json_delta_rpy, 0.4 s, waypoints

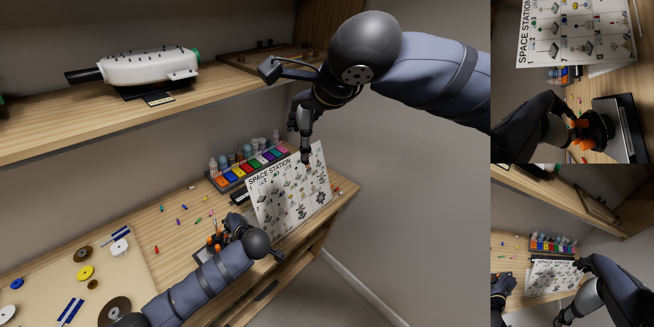R 492 -129 528, 0 0 -100, 100 0 0, 96, tips 15 -12 123, 21 106 124, 4 106 125, -13 107 122, -28 104 102. L 500 45 141, 10 59 -80, -98 20 2, 5, tips 16 -32 124, 16 -58 126, 7 -45 62, -10 -43 56, -22 -42 51. Base. Head -2 41. Camera 134 -3 775, 76 -3 -65, -3 -100 0

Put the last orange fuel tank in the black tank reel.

{"right": {"position": {"x": 0.3, "y": 0.2, "z": -0.1}}, "left": {"position": {"x": 0.1, "y": -0.1, "z": -10.3}, "rotation": {"roll": 0.3, "pitch": 0.3, "yaw": -0.1}, "grip": 0.00, "thumb": {"thumb_x": 1.9, "thumb_y": -10.7, "thumb_z": -2.7}, "index": {"index_x": 1.1, "index_y": 10.4, "index_z": -3.7}, "middle": {"middle_x": 0.0, "middle_y": 0.0, "middle_z": -0.1}, "ring": {"ring_x": -0.3, "ring_y": 0.5, "ring_z": -0.4}, "little": {"little_x": 0.5, "little_y": 0.4, "little_z": 0.2}}, "base": {"forward": 0.2, "left": 0.0, "turn_left": 0.0}}
